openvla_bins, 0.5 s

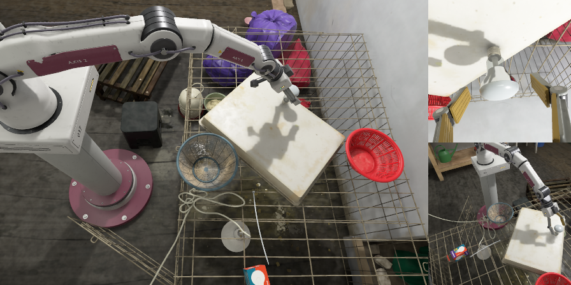R 317 -212 987, 59 18 79, -26 -88 39, 105. Camera 1510, 8 -43 -90

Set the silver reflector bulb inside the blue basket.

129 129 130 128 128 128 186
